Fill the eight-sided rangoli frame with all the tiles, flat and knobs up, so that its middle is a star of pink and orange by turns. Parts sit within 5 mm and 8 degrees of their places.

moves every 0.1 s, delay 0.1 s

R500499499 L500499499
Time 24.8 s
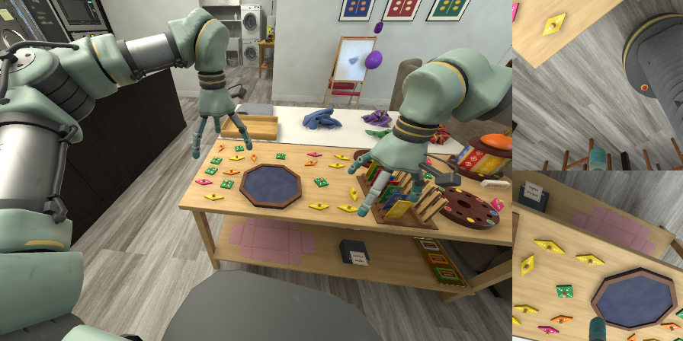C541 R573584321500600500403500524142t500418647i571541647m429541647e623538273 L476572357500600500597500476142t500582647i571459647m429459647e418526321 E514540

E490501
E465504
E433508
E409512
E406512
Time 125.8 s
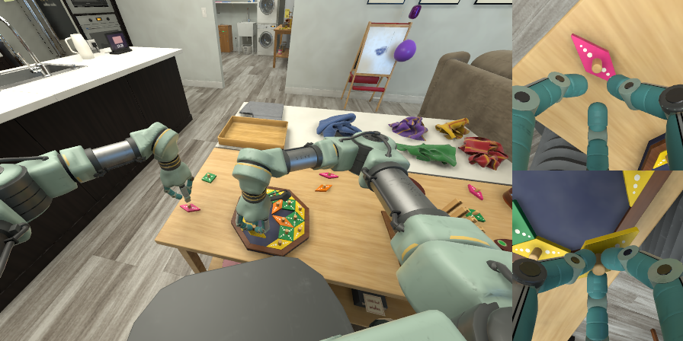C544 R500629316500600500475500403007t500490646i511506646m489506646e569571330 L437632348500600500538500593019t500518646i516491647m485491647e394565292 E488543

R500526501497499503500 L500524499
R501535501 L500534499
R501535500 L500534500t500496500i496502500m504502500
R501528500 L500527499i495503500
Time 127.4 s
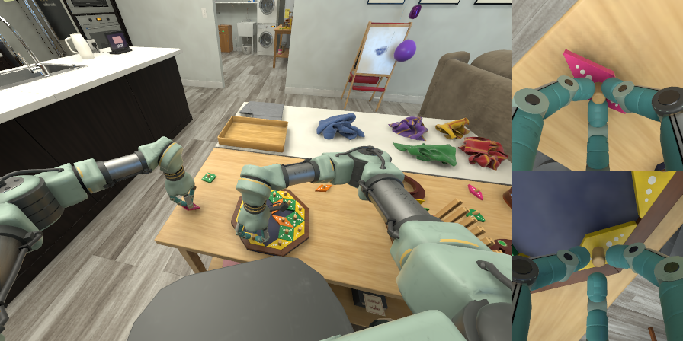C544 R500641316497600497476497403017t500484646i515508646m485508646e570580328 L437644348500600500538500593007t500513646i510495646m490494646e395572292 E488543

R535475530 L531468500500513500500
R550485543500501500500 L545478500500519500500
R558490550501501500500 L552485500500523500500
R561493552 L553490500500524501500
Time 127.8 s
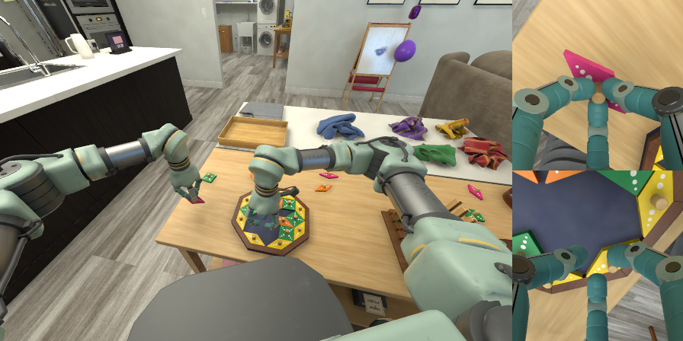C544 R509632324497600497476497403020t500482646i516509646m484508646e579573328 L446633349500600500549500587007t500513646i510495646m490494646e398565295 E488543

R561494553501500499500 L553492500500524500500
R560495553 L552493500500524500500e539500519
R560494553501501499500 L552494500500524500500e539500517
R560495553501501499500 L552494500500524500500
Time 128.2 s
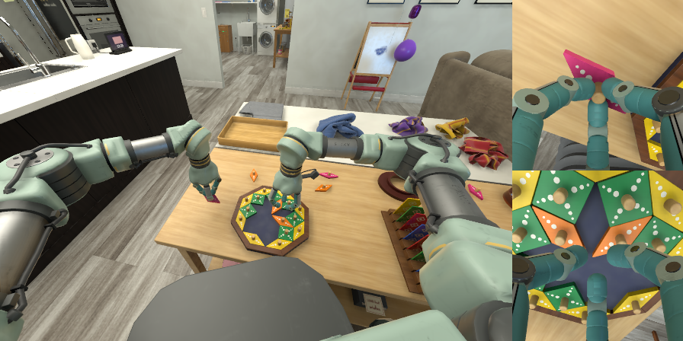C544 R525631339497600498476497403020t500482646i516509646m484508646e594569322 L460631349500600500567500574007t500513646i510495646m490494646e408563301 E488543

R560496552 L553494500500524500500
R560497552 L553494500500523500500
R560498552501500499500 L552494500500523499500
R559499552 L552495500500523499500
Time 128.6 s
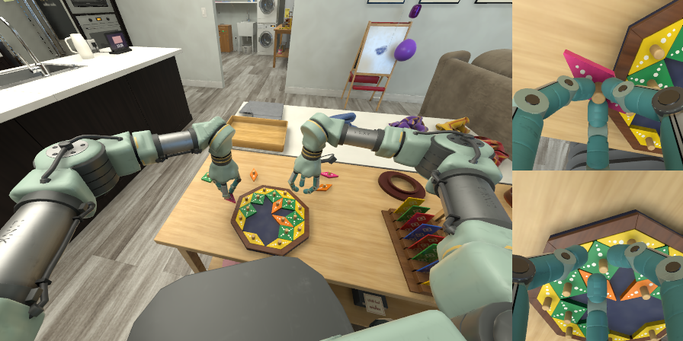C544 R543629355498600498475497403020t500482646i516509646m484508646e603565317 L476629349500600500584500554007t500513646i510495646m490494646e421561306 E488543

R559500552 L552496500500524499500
R559501552501501498500 L552497500501524500500
R559502552 L552498499501524500500
R558503552 L551499499501523500500
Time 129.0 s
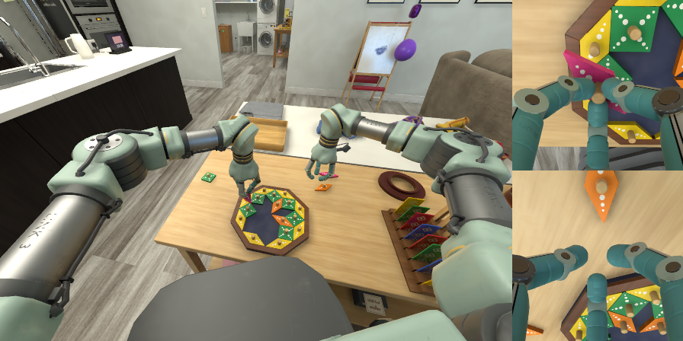C544 R564630373499600498474498403020t500482646i516509646m484508646e604564316 L494628350500600500596500529007t500513646i510495646m490494646e435560309 E488543

R556503550502500499500 L549499499500523500500
R550503543 L543499499500520500500
R541502535502500499500 L535498499500516500500
R526500522 L523498499501510499500
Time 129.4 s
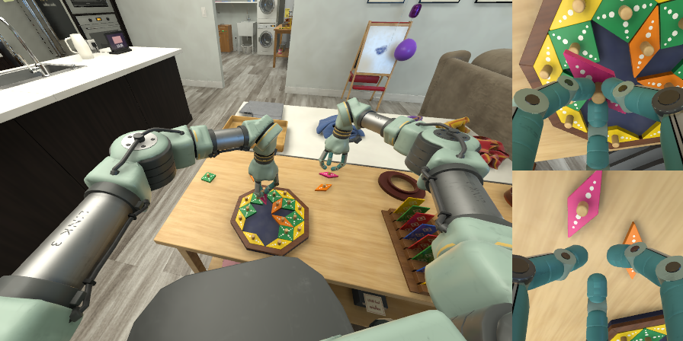C544 R579631387499600499474498403020t500482646i516509646m484508646e598564320 L507628350500600500600500508007t500513646i510495646m490494646e449559309 E488543

hold
hold
L501499498500501500500
L500499498
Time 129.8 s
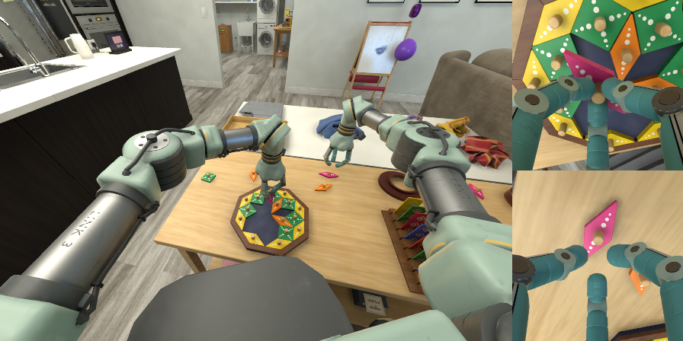C544 R585632393500600499474499403020t500482646i516509646m484508646e592564323 L513628350500600500600500500007t500513646i510495646m490494646e455559309 E488543

hold
hold
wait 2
L498498499
R498497496 L497498499
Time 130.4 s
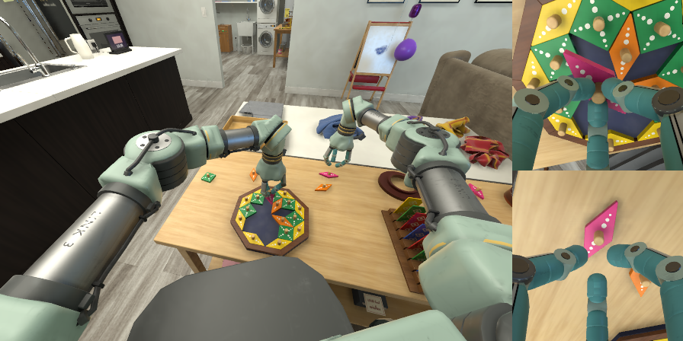C544 R586632393500600500474500403020t500482646i516509646m484508646e592564323 L513628350500600500600500499007t500513646i510495646m490494646e456559309 E488543

Lt500494498i494504497m506505497
hold
hold
hold
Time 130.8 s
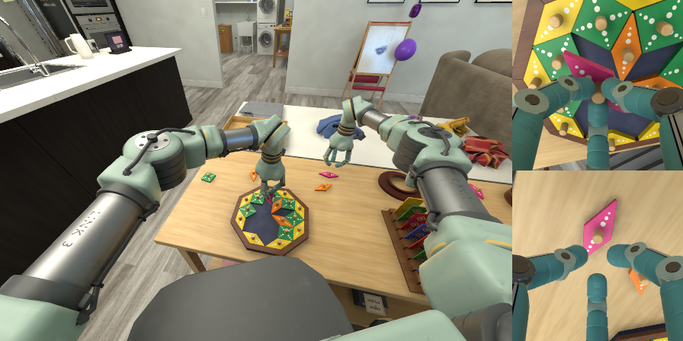C544 R585632393500600500474500403020t500482646i516509646m484508646e592564323 L512628350500600500600500499007t500512646i510495646m489495646e455559309 E488543

R499511498 L499512498499501500500
R499524498 L499524498498502501500
R499533497 L499534497
R499534498t500503500i496498500m503499500 L499533498
R499526498t500504500 L499527498
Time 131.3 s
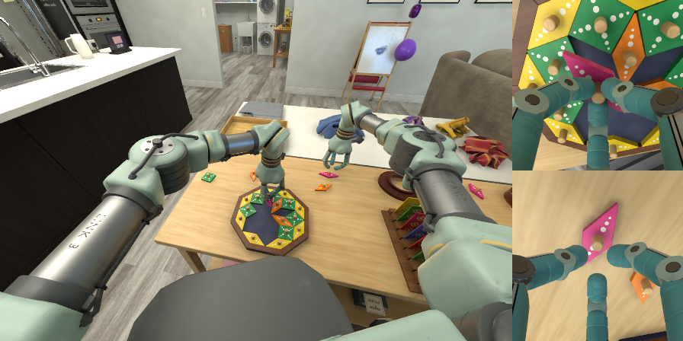C544 R585637393500600500474500403020t500482646i516509646m484508646e591567323 L513633350499600498600501498007t500512646i510495646m489495646e457563309 E488543

R499518497t500504500i496498500m503498500 L499521498
R499510497t500504501i495498500m503498501 L499513499
Rt500504500i496498500m503498500 L499508500t500495497i495503497m505503497
Rt500505500i495497500m504498500 L500504501500500500500t500498499i498501499m502501499
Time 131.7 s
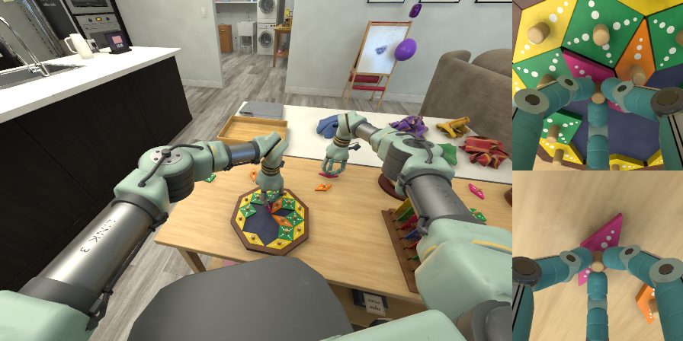C544 R585645393500600500474500403011t500487646i511506647m487507646e589572323 L512641350499600498600501497007t500512646i510495646m489495646e458568308 E488543

Rt500502499i497498499m503499499 L500502500t500501500i501500500m499500500
Rt500505497i493496495m507496496 Lt500502500i502499500m498499500
Rt500506496i491495494m508495495 Lt500503500i503499500m497499500
Ri492496495
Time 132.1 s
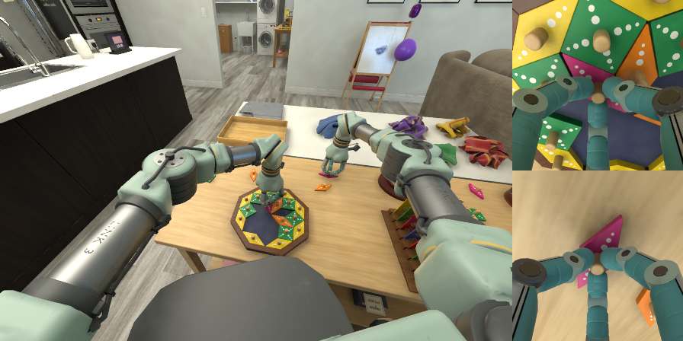C544 R585645393500600500474500403008t500488647i510506647m489506647e589572323 L513643350499600498600501497011t500514646i511494647m488494647e459569308 E488543

Li502499500
Rt500505498 Li501499500m499499500
hold
Lm500499500
R499492497 L499493499
R499485497 L499486499t500502500i502498500m498499500
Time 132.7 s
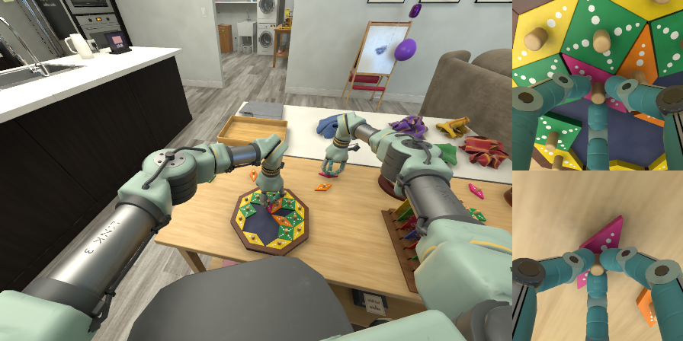C544 R585645393500600500474500403007t500488646i509505646m489506646e589572323 L513643350499600498600501497016t500516646i514492647m486492647e459569308 E488543

R500472498 L499473499m498499500
R498463496 L496464499t500502500i502499500
R487463487500498500500 L484466506502500500500
R475469475500495500500 L470475514503501500500e478490502
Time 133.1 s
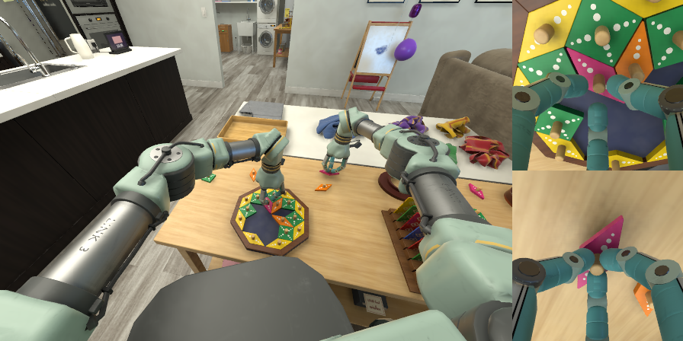C544 R585640393500600500474500403007t500488646i509505646m489506646e591569323 L512637350499600498600501497020t500518646i515491647m484491647e458565308 E488543

R462477464500493500500 L456485523505502500500e470494502
R452483456500491500500 L446490529506502499500e464499502
R445487450500490500500 L439492533507502500500
R441489446500489500500 L435493536508503500500
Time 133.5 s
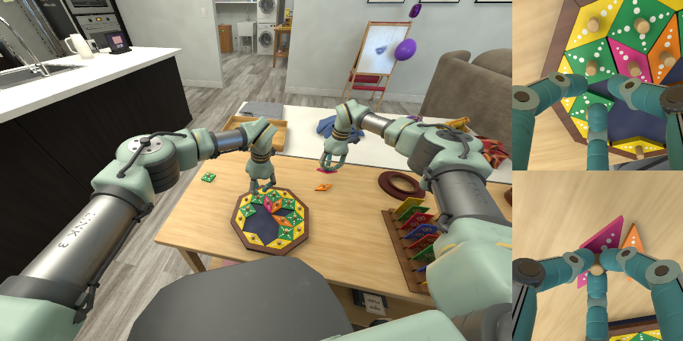C544 R578632387500600500478500402007t500488646i509505646m489506646e600563319 L504631355499600501600501496020t500518646i516491647m484491647e449561309 E488543

R440490444500488500500 L433494537508503500500
R440491444499488500500 L433496537508503500500
R440492444499488500500 L433498537508503500500
R440494445499488501500 L433500537508503500500
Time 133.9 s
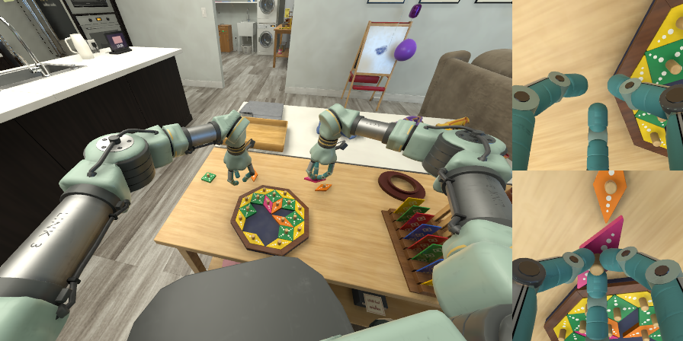C544 R559629369501600501491501400007t500488646i509505646m489506646e605562316 L483630368500600510600501493020t500518646i516491647m484491647e437560309 E488543

R440495445499488501500 L433502536508503500500
R439497444499488501500 L432504536508502500500
R443498447499489500500 L436504534508502501500
R451499455500490500500 L445504529507502501500
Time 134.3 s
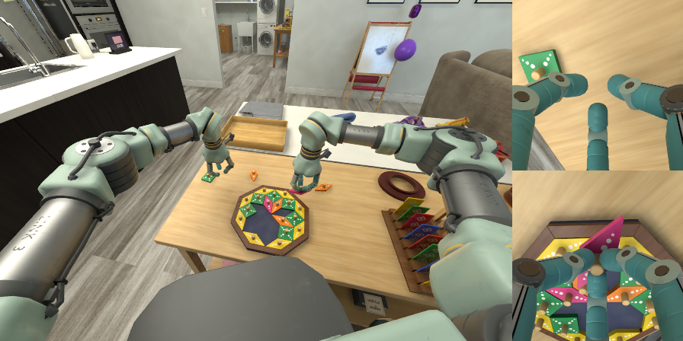C544 R543628355500600500502500400007t500488646i509505646m489506646e601562318 L465630379500599517600501491020t500518646i516491647m484491647e429562308 E488543

R463499466500493500500 L459503521506502501500
R478499479 L475501512
hold
R496499496500499500500 L496498500501500500500
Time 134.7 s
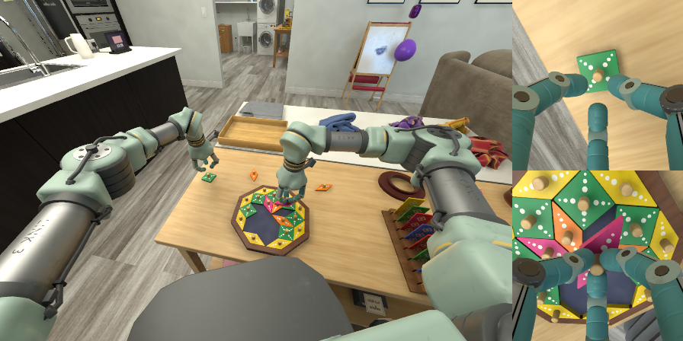C544 R528628342500600500512500401007t500488646i509505646m489506646e595563322 L449632388500597523599503489020t500518646i516491647m484491647e428565307 E488543

R499499498
hold
hold
hold
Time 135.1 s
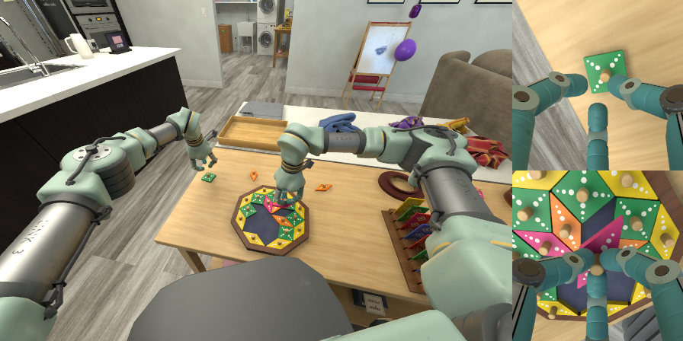C544 R527628340500600500514500401007t500488646i509505646m489506646e594564322 L447632389500597524599503488020t500518646i516491647m484491647e427565307 E488543

hold
R500498500 L500499497
L501498497
R500499500
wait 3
R499512499499499501500 L500512498
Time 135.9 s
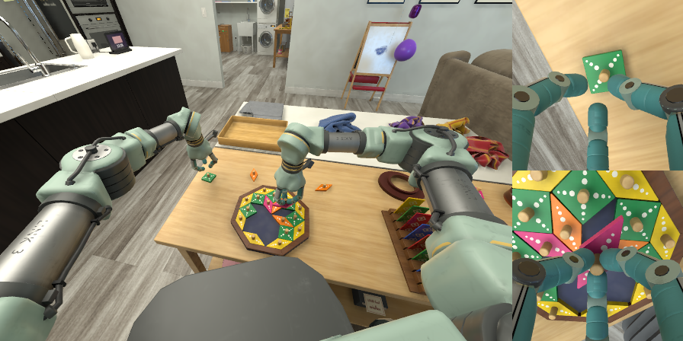C544 R527628340500600500514500401007t500488646i509505646m489506646e594564322 L448632389500597524599503489020t500518646i516491647m484491647e427565307 E488543

R499526499499499502500 L500524498
R499535499 L500534497
R500535499 L500534497t500496500i496502500m504502500
R500528499 L499527497t500495500m505502500
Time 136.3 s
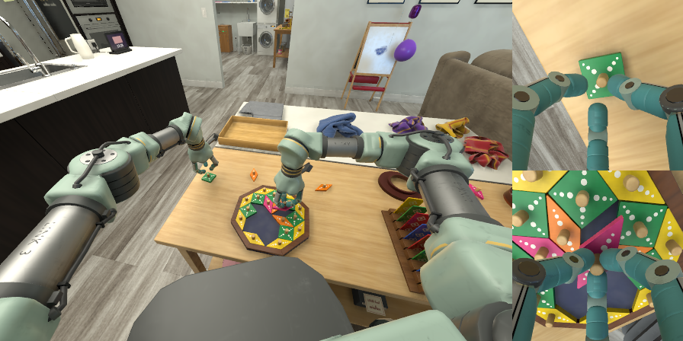C544 R527634341499600499515499401007t500488646i509505646m489506646e594567322 L448637389500597524599503488020t500518646i516491647m484491647e429568307 E488543

R499520498 L499519497t500495500i495502500m505502500
R499513499 L499510497t500495500i495503500m505503500
R499508498t500504498i494497497m506497497 L500505497t500495500i495503500m505503500
R500504499t500501499i498499499m502499499 Lt500499500i498501499m502501499
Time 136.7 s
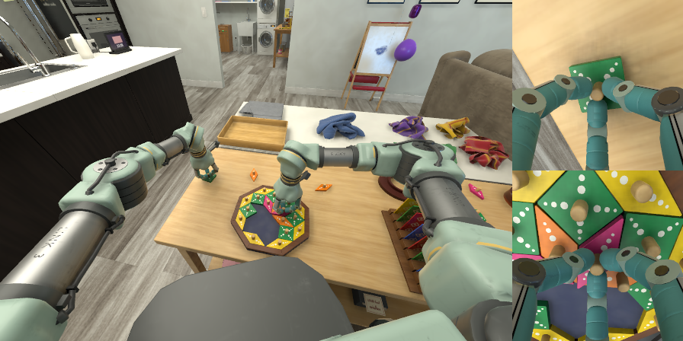C544 R527642340499600499515499401007t500488646i509505646m489506646e594572321 L448645389500597524599503488010t500513647i512493647m489493647e431573307 E488543

R500502499t500499500i501500500m499500500 Lt500497498i494504496m506504496
Rt500498500i502501500m498501500 Lt500495496i491505494m508505494
Rt500497500i503502500m497502500 Lm507505496
Rm498501500 Lm506504496
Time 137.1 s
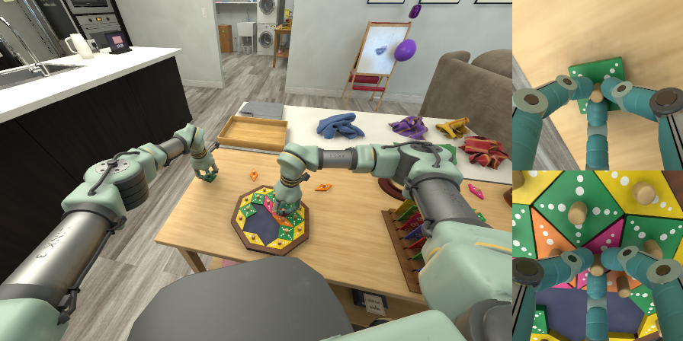C544 R527643341499600499515499401011t500487646i511506647m487507647e594573321 L448646389500597524599503489008t500512646i511494647m490494646e431574307 E488543

R499499499i502502500m499501500 Li492504496
Rt500499500i502501500
hold
R499498499i501500500 L499498498
R499493499 L499493498
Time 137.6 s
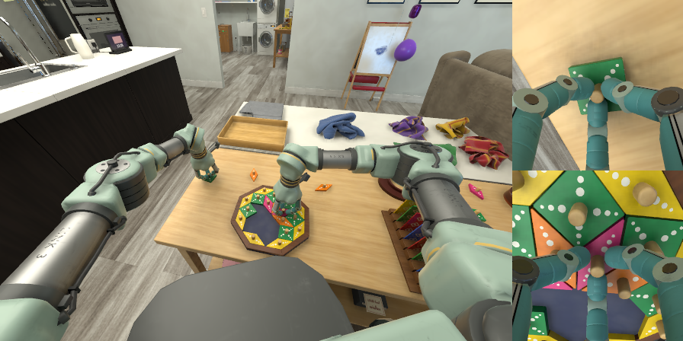C544 R527644341499600499515499401016t500484646i513508646m486508647e594573321 L448646389500597524599503488008t500512646i510494646m490494646e431573307 E488543

R500485499t500498500i502501500m499501500 L499485497
R500473499 L499472497
R504463498t500498500m499501500 L500463496
R522463495500501500500 L504465492500497500500
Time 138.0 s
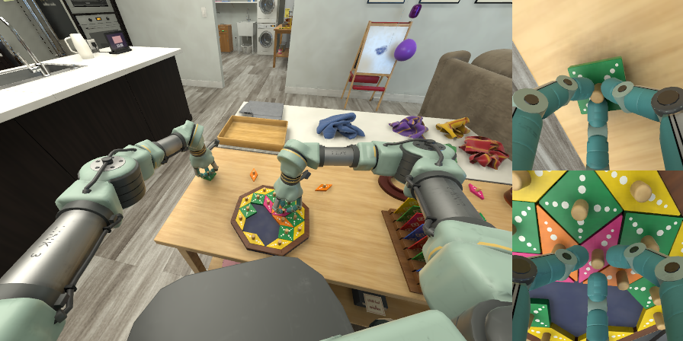C544 R527641341498600499515499401018t500483646i515508646m485508647e594571321 L448643389500597525599503488008t500512646i510494646m490494646e430572307 E488543

R545469492e539476479 L508472488499494499500
R565476490500503499500e554479467 L511481484499491499500
R575480489 L514486482498490499500
R578481488501503498500 L514490481498490500500
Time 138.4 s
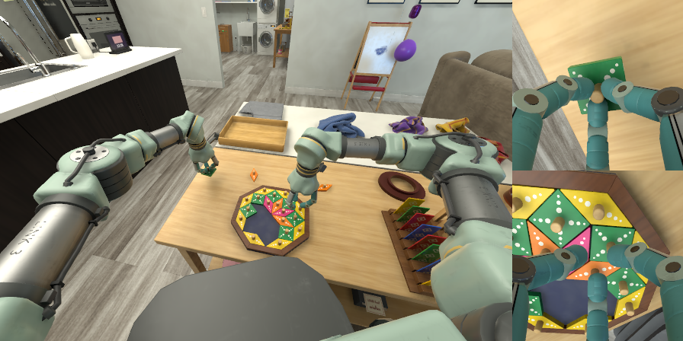C544 R540630339499600500513500401020t500482646i515509646m485509647e604565316 L450634386499597524600502494008t500512646i510494646m490494646e426565307 E488543

R578482488501503498500 L514493481498490500500
R577481488501503498500 L514495482499490500500
R577481488500503499500 L514496482499490499500e498499499
R577481488500503499500 L514495482499490499500e499502500
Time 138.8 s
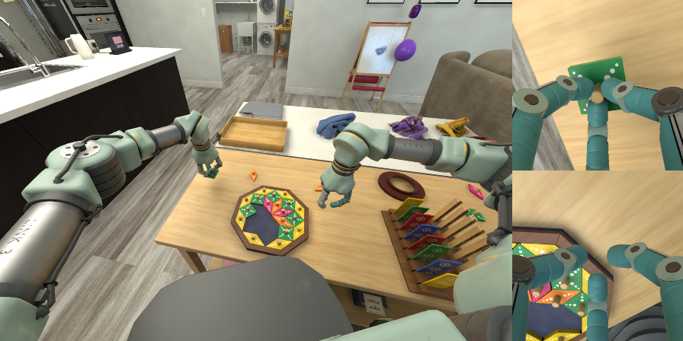C544 R563625336500600500510500401020t500482646i516509647m485509647e621560301 L454632381497598522600502505008t500512646i510494646m490494646e423562306 E488543

R578481488500503499500 L514495482499490499500e500500500
R578481488500503498500 L514495482499490500500e501500500
R578481488501503498500 L514495482499490500500e503496501
R577481488501503498500 L514495483499490500500i493505496e504497501
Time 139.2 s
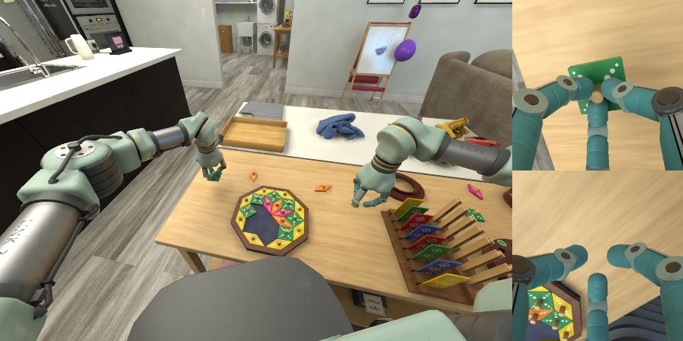C544 R584621333501600500507500400020t500482646i516509647m485509647e634559283 L458631377495598521599502514008t500512646i510494646m490494646e422562306 E488543

R577481488501503498500 L514496482499490499500
R577481488501503498500 L514495482499490499500
R578482487501503498500 L513496482499490500500
R578483487501503498500 L513496483499490500500
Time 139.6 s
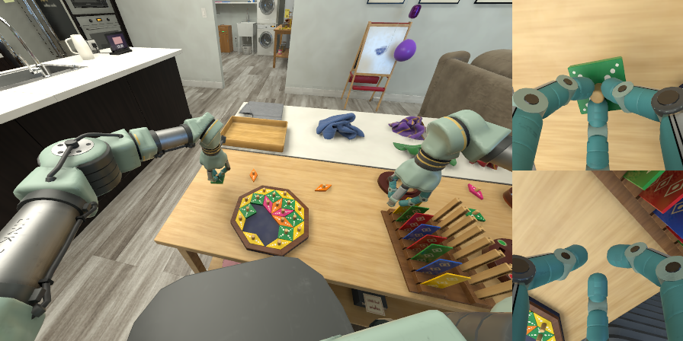C544 R611615329502600502504501400020t500482646i516509647m485509647e640559267 L463630371493598519597502526008t500512646i511494646m490494646e422561306 E488543

R579484488501503498500 L514496483499490500500
R579485488500503498500 L514497482499490500500
R579485488500503498500e502502484 L514496483499490500500
R578487488500503498500e501502489 L512497485500491500500m506503498
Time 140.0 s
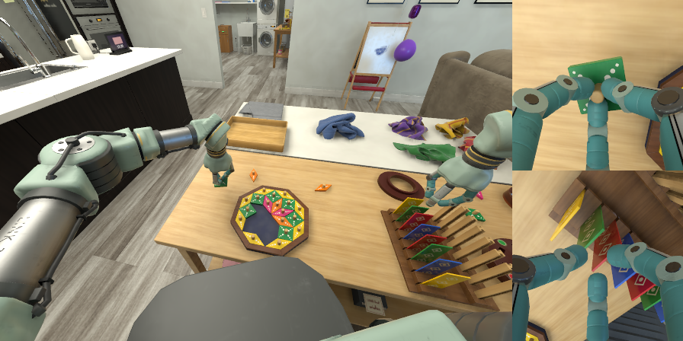C544 R635610326503600502500502400020t500482646i516509647m485509647e643560256 L467629366491598517593502536008t500512646i511494646m490494646e423560307 E488543

R578491487501503499500e501501494 L509497488500493500500
R576501487501503499500e500501498 L506497491
R574512488501503498500e499500502
R569527489501503498500e498501507 L501499497500499500500
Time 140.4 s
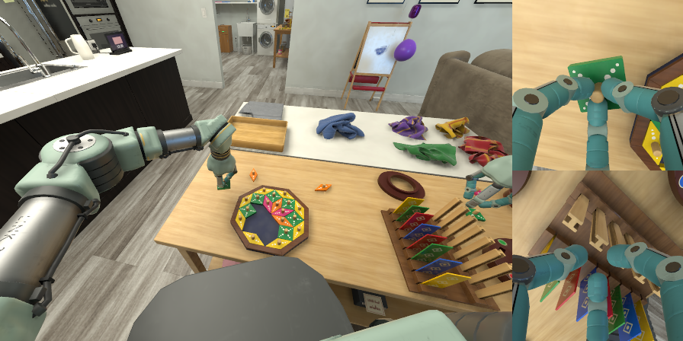C544 R656608323504600503497503400020t500482646i516509647m485509647e643561253 L470628363490598516590502543008t500512646i511494646m490494647e424559307 E488543

R565538490e497502513
R563546490501502498500e497502521 L499499499
R560548490501502498500e494503529
R555544491501502498500
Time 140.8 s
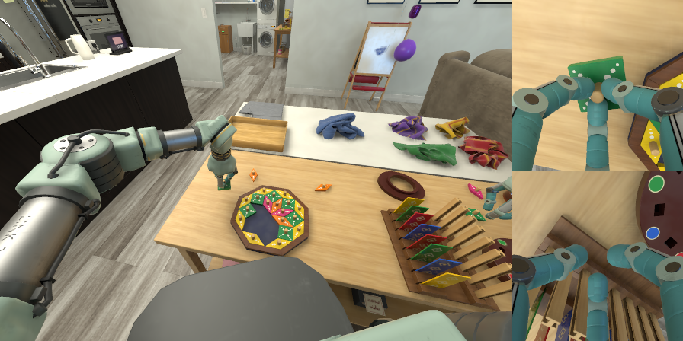C544 R677618321505600503495503400020t500482646i516509647m485509647e643561255 L470628363490598516590502543008t500512646i511494646m490494647e424559307 E488543

R547537492501502498500
R532523494
R518511496
hold
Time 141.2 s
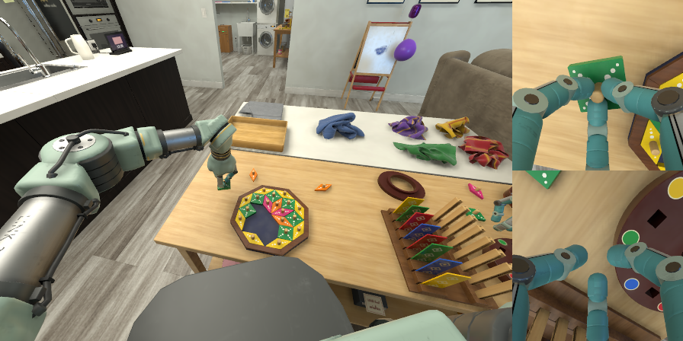C544 R692631318505600503493503400020t500482646i516509647m485509647e640562266 L470628363490598516590502543008t500512646i511494646m490494647e423559307 E488543

hold
hold
Lm506504497
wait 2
R498497498 L499499499
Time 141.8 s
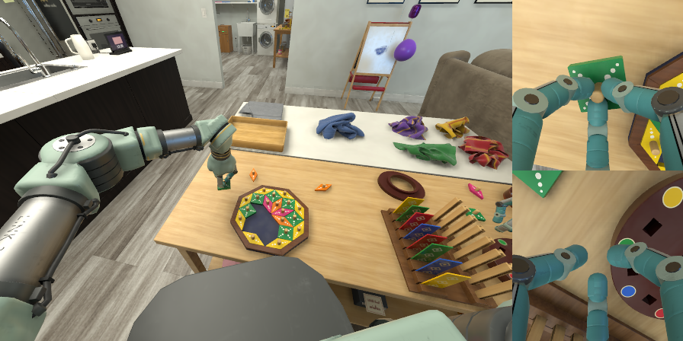C544 R695632318506600503493504400020t500482646i516509647m485509647e640562268 L470628363490598516590502543008t500512646i511494646m490494647e423559307 E488543

R497497498 L499499500
hold
hold
hold
hold
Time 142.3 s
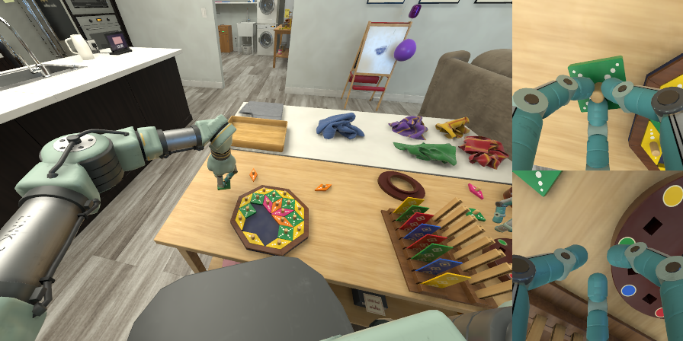C544 R694632318506600503493504400020t500482646i516509647m485509647e640562267 L470628363490598516590502543008t500512646i511494646m490494647e424559307 E488543

B499498502
B495492506
B489484512
B483474518
B477466525
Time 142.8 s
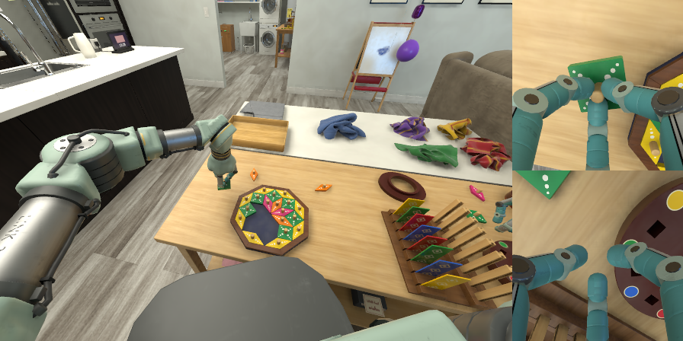C544 R695632318507600503493504400020t500482646i516509647m485509647e642562266 L471629363490598516590502543008t500512646i511494646m490494647e425559306 E488543

R501499498 B472457530
B468451535
B465445539
B463442543
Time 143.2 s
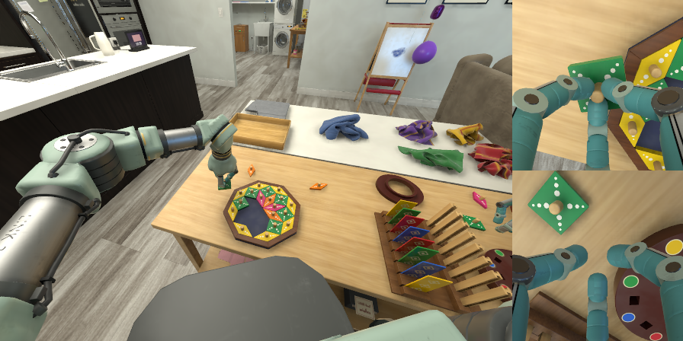C544 R695632318507600503493504400020t500482646i516509647m485509647e643562268 L471628363490598516590502543008t500512646i511494646m490494647e427559305 E488543

B461439545
B461437545
B460437545
B461438544
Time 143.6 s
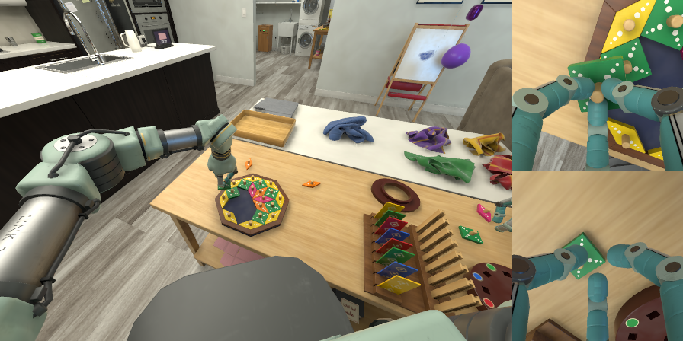C544 R694632318506600503493504400020t500482646i516509647m485509647e640562268 L470628363490598516590502543008t500512646i511494646m490494647e424559307 E488543

B463441543
B466446539
B469452535
B473459530
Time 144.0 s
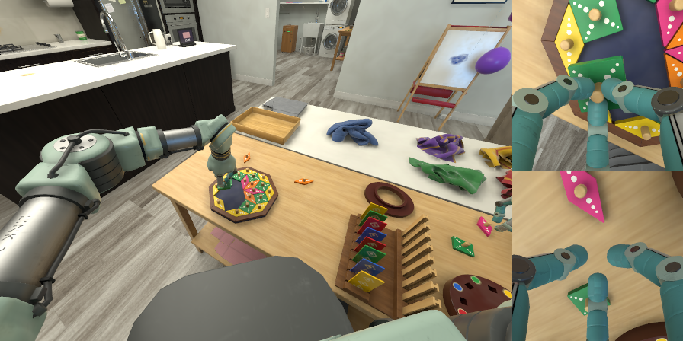C544 R694632318506600503493504400020t500482646i516509647m485509647e639562268 L470628363489598516590502543008t500512646i511494646m490494647e423559308 E488543

Lt500495498m506505496 B478466525
B484475518
B490484512
B495493505
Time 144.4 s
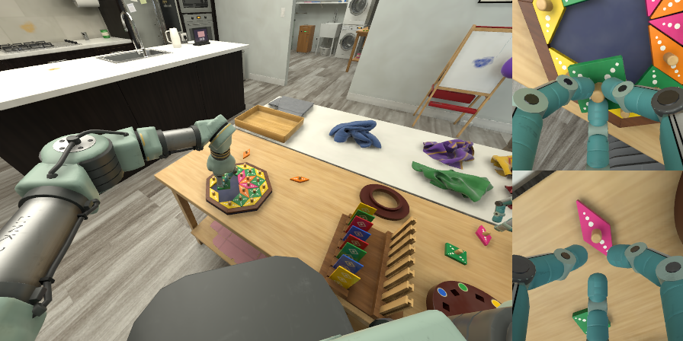C544 R694632319506600503493504400020t500482646i516509647m485509647e640562268 L469628363489598516590502543008t500512646i511494646m490495647e423559307 E488543

hold
hold
hold
hold
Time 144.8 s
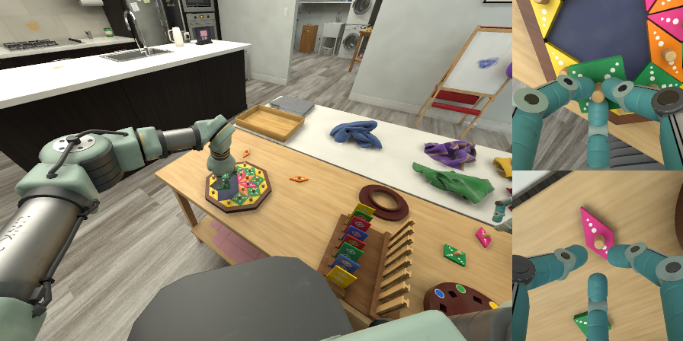C544 R694632318507600503493504400020t500482646i516509647m485509647e640562267 L469628363490598516590502543008t500513646i511495646m490495646e423559307 E488543

hold
hold
hold
hold
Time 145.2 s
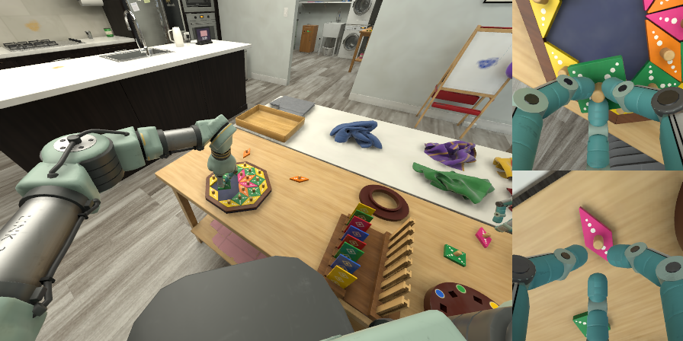C544 R694632318506600503493504400020t500482646i516509647m485509647e640562267 L470628363489598516590502543008t500513646i511495646m490495646e424559307 E488543

hold
hold
hold
R498511498 L498505495
R497523497 L497512492499499500500
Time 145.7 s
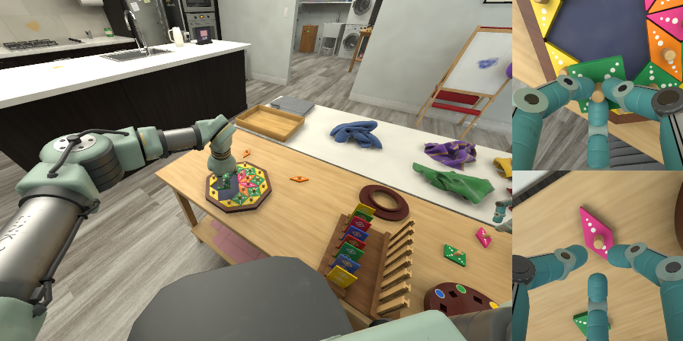C544 R694632318506600503493504400020t500482646i516509647m485509647e640562267 L470628363490598516590502543008t500513646i511495646m490495646e424559307 E488543

R497532497 L497519492
R497532497t500504500i496498500m504498500 L498521494498499500500
R498525498 L499524497
R498518498t500505500i496498500m504497500 L499526498
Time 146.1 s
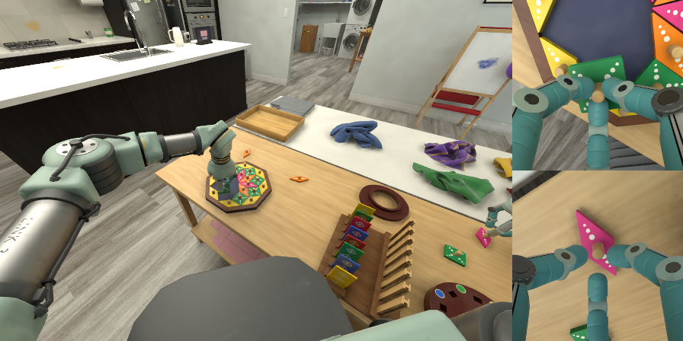C544 R694640318506600503493504400019t500483646i515509647m485509647e639564269 L469633361489598515590503544008t500513646i511495646m490495646e423562307 E488543

R499510498t500505500i496497500m505497500 L499524499m506503497
R498504499t500505500i496497500m505497500 L499520498
Rt500501500i499499499m501499499 L498513496
Rt500503498i495497497m505497497 L497508494500501499500t500495498i495503497m504503498
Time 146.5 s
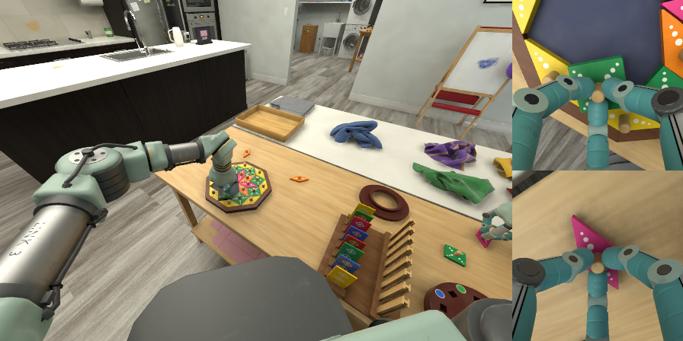C544 R694645318506600503493504400009t500488647i511506647m489506648e638566272 L469641361489598514590503544008t500513646i511495646m490495646e424566307 E488543

Rt500505497i491496495m508495495 L497504494t500498499i498501499m501501499
L498502496t500501500i501500500m499500500
R498492498i492496496 Lt500502500i502499500m498499500
R498485498 L499499498t500503500i502499500m498499500
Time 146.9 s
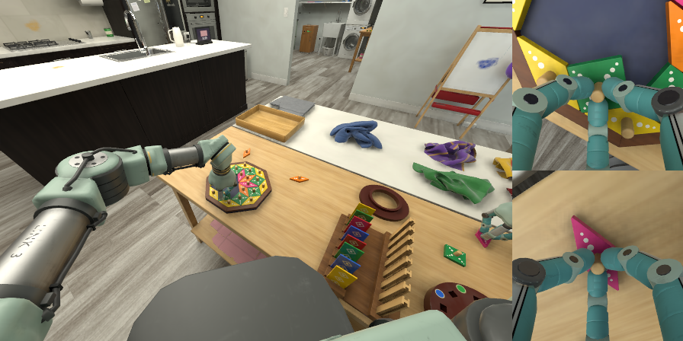C544 R694646318506600503493504400008t500488646i510506646m490506647e638566272 L469643360490599514590503543009t500513646i511494647m489494647e423568306 E488543

R499472498 L499493499m498499500
R495463499 L499486499t500503500i503498500m496498500
R481462502500499500500 L499476499m496498500
R465466506 L499469499i502498500m497498500
